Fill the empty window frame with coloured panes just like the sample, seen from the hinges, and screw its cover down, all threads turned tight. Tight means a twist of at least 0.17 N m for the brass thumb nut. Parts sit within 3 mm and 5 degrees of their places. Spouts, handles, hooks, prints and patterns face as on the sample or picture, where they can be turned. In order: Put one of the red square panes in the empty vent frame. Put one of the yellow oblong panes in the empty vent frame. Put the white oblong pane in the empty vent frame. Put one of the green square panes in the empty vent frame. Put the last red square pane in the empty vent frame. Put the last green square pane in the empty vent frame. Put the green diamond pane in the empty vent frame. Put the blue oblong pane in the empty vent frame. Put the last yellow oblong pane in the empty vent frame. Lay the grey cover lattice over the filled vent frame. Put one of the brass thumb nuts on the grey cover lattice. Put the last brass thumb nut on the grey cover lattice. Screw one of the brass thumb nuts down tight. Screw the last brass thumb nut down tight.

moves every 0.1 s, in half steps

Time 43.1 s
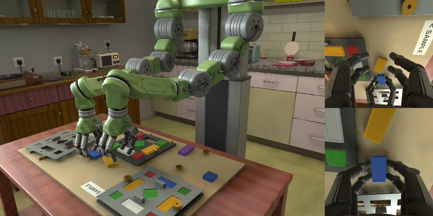C518 R424615474500600500443500418034t518475647i518524647m482524647r482475647e469545537 L455603449490598517431505428046t519531647i518469646m482470646r482530646e524551483

R503500503t500507497i500487495m500487495r500512496
Rt500510497i500484495m500484495r500515495
R501488501i500486495
R503478503m500486495
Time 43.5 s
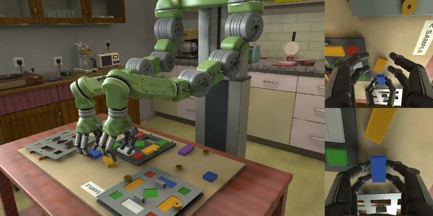C518 R424614474500600500443500418030t518476646i518522646m482522646r482476646e469545537 L455603449490598517431505428046t519531647i518469646m482470646r482530646e524551483

R508466503
R518460510500502500500
R539462521 L495498510503506503500
R561472533500504500500 L484498518504516507500
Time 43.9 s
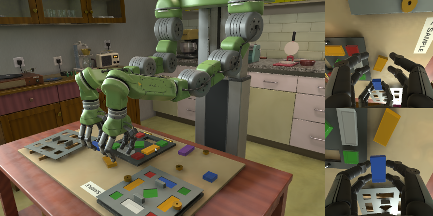C518 R429607477500600499442499418030t518476646i518522646m482522646r482476646e472544541 L454603450489598519429506430046t519531647i518469646m482470646r482530646e524551483

R584484542501506499500 L469502532507528513500
R600494551501506499500 L458510543508536517500
R610498556501506499500e566526567 L459518541509534516500e487492501
R610500556501506499500e563532567 L469522529508526512500e480480497
